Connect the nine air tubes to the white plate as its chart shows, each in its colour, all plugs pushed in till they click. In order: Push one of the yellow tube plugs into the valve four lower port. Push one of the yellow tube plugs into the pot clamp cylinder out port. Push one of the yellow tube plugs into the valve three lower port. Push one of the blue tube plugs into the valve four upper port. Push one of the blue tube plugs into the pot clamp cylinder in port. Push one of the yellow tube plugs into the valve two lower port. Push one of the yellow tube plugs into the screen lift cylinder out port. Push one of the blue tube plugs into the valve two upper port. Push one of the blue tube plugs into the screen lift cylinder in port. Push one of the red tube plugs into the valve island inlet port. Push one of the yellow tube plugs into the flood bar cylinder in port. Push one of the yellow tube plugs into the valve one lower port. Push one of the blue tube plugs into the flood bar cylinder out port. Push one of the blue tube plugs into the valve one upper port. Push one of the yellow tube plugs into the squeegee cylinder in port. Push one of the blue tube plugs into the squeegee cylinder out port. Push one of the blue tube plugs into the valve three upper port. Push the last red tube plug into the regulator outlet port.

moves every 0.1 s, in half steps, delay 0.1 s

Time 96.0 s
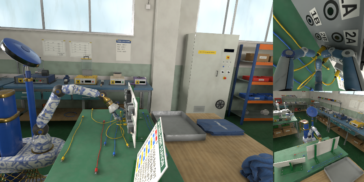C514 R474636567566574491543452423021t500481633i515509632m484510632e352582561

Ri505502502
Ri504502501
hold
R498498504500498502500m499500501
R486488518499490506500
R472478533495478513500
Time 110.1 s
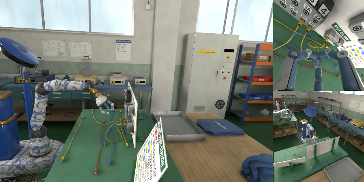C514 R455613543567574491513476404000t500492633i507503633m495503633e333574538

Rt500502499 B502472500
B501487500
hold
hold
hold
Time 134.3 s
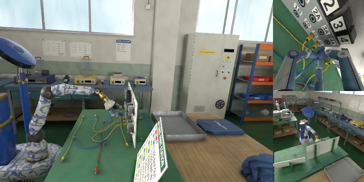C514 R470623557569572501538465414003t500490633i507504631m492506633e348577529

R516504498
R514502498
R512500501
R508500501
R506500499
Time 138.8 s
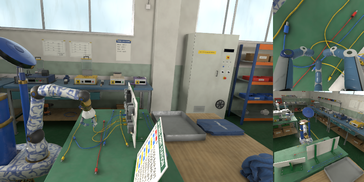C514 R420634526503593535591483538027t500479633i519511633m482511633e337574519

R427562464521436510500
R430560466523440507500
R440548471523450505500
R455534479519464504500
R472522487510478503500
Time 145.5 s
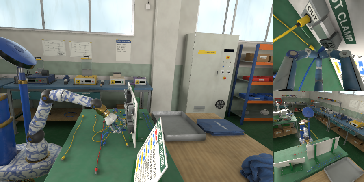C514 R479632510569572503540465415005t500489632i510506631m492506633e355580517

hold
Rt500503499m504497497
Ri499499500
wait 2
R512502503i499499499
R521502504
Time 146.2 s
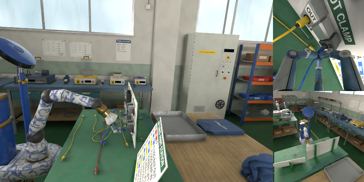C514 R480632510569572503540465415005t500489632i510506631m492505633e355580517

R522502501
R522502501
R522504501
hold
R516506502
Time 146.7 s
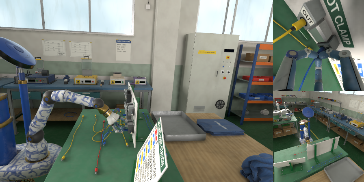C514 R483632511569572503540465415006t500489632i509505630m491505633e359582517

hold
hold
R508504501t500503500i501501501m505498498
R500502500t500498501i504503502m499501499
R496502498t500492501i508505503m494504500
R494502499t500490501i508505502m491505500
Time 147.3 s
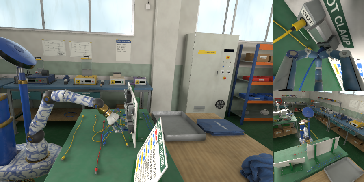C514 R482632511569572503540465415006t500489632i510506631m491506633e358581517

R492500499m491504500
R494500499m495502500
R496500498
hold
hold
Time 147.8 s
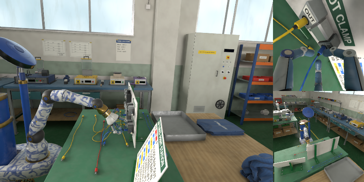C514 R481632511570572503540465415026t500479633i518511633m482510632e357581517

hold
R480488498498496502500
R457476495495490507500
R432462490491480511500
R420462489488470516500
R424464489490470515500
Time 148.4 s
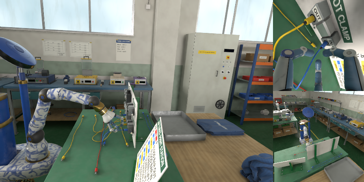C514 R473627509566575505548464420026t500479633i518511633m482510632e350578517

R443474493493476513500
R469486496
R488494499498496504500
R498500500
hold
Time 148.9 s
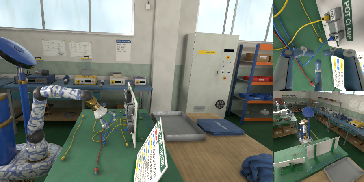C514 R460622508559580511563464431026t500479633i518511633m482510632e343576517

hold
hold
B500503500
B500512500
B500524500
B500536500
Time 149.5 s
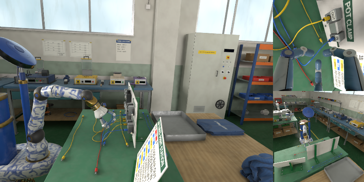C514 R460622510558581512563464431026t500479633i518511633m482510632e343576519

B501543500
B501546499
B500543499
B500537500
B500528500
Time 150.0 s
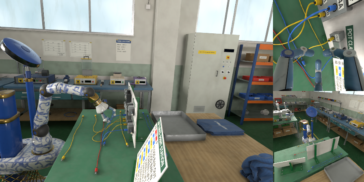C514 R457622529558581511563464431026t500479633i518511633m482510632e341576540

B500516500
hold
hold
hold
hold
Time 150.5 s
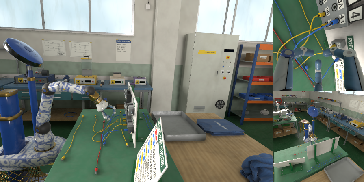C514 R456622539558581511563464431026t500479633i518511633m482510632e340576548

hold
R496500502500498500500
R478506521496488504500
R456512541493478509500
R433518564491466513500
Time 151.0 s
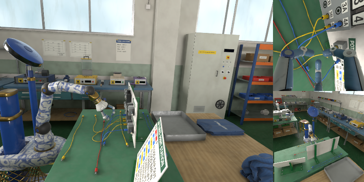C514 R453623542556582513568464436026t500479633i518511633m482510632e339575549

R416524578492456517500
R407526585494450517500
R407526585496448515500
R407526587498446514500
R409526587500448514500
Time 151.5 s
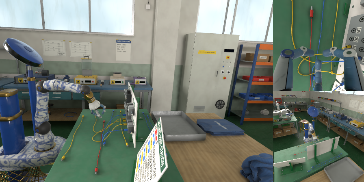C514 R430630563537589527591470472026t500479633i518511633m482510632e326573553

R409526587501448512500
R409526587503446510500
R407528587507446507500
R409528585511446507500
R407528587513446507500
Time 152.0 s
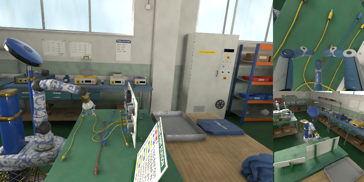C514 R404637587514590541596477518026t500479633i518511633m482510632e315573557

R411528585515448504500
R413532585516450502500
R420536578516456500500
R445542561514466500500
R472542537510480501500
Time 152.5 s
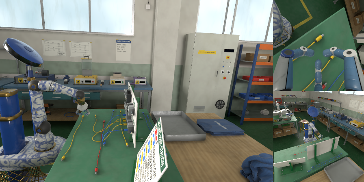C514 R382646609492584553580473554026t500479633i518511633m482510632e309573557

R490532519506490501500
R493518511504494500500
hold
R500502502
hold
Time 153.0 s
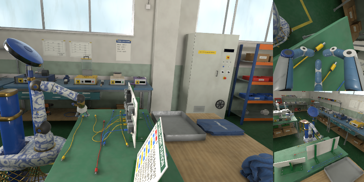C514 R379652613488582556576471558026t500479633i518511633m482510632e312573557

hold
R495514511500508500500
R488528519500514500500t500501500i500499500
R490532515500510500500m501500500
R495526507500506500500i499499500
R498514502
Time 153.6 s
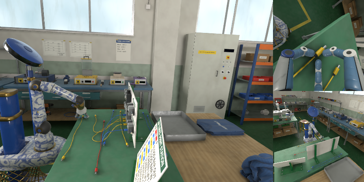C514 R377657616492582557580471553025t500480633i518510633m482510632e311573557

hold
R500508502t500498501m500499500
hold
Rt500501501i497499500m502498500
Rt500504501i495498500m503497500
Rm503497500
Rt500504501i496497500m503497501
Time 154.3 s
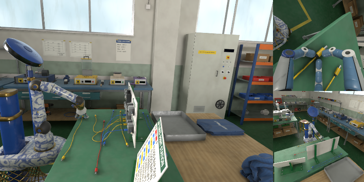C514 R377657616492582556580472553020t500483632i515509633m484510632e311573557

Rt500504501i500499500m503497501
Rm504497500
Rt500504500m504497500
Rt500499500m504497500
Rm504497500
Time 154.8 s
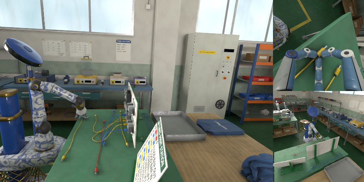C514 R377657616492582557580472552012t500488633i514508633m489507633e311573557

Rt500502499i498499499m502498498
Rt500504498i494498497m504497496
hold
hold
Ri497498499
hold
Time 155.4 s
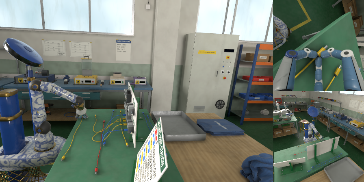C514 R377657616492582557580471552009t500488632i512508631m491506633e311573557

hold
R510490497498504500500
R525474489494514501500
R555468473488532501500t500503498i497498499m504497497
R584470458484548502500t500502499i499499500m503498498
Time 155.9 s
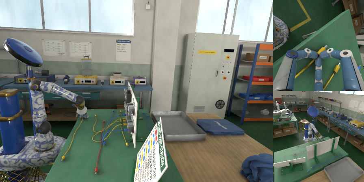C514 R380655615494583556583473549007t500489632i511507631m491505632e311573557

R601472450484558500500
R605472448484564498500
R607472447487566495500t500503499i499499500
R607474447491566493500
R605474448495566489500
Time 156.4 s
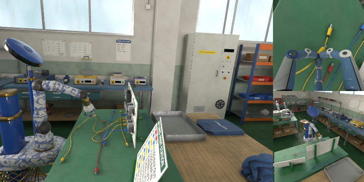C514 R403648604516589542597478511006t500489632i510506631m491506632e317573558

R605472448498564486500
R607472447502564484500
R606474445506564481500
R605474448510562479500
R603474450511560477500
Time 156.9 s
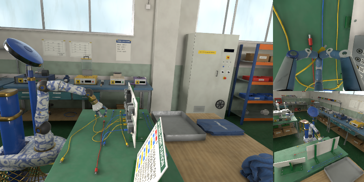C514 R435641587546586521581468451005t500490632i510505631m491506632e327573556

R602478456513554474500
R596482463515548476500
R580490477512534481500
R559500491507520487500
R536502500503510492500
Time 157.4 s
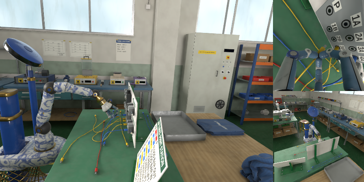C514 R461636576566575505545466418005t500490632i510505631m491506632e340576555

R522502499
Rm503497498
R504500500500502498500t500502499
hold
hold
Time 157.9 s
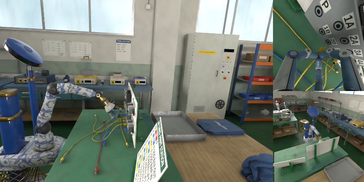C514 R466636576569572503539465415005t500490632i510505631m491506633e345577556

hold
R510496501500496500500
R520496500500492498500
R522502497
R516504498500498500500
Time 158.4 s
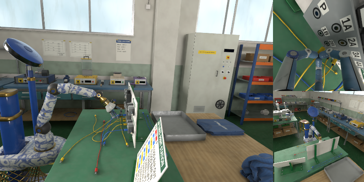C514 R469636576570572504541465416005t500490633i510505631m492506633e346578555

R514502500
R512500501
R508500501
hold
Rt500503498m504497497
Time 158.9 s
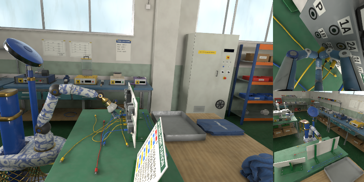C514 R471636576569572505542465416005t500490632i510505630m491506633e349579555

Ri499500500
hold
hold
R510500503
R519500504
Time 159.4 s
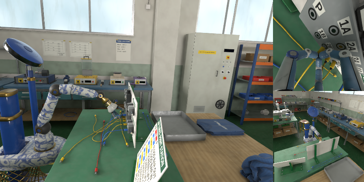C514 R472636576570572505542465416005t500490632i509505630m491506633e350579555

R523502503
R524504501
R522504501
hold
R516506500
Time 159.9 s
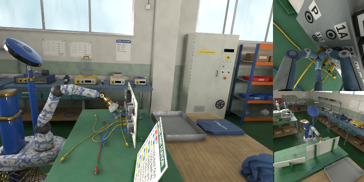C514 R474636577569572505542465416006t500489631i509505630m490506632e353580555

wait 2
R508504499t500502500m503498499
R502502498t500500501m501500500
R498502498t500499500i501501500m499500500
R496502496t500498500i502501500m498501500
R494502497t500497500i503502500m497501500
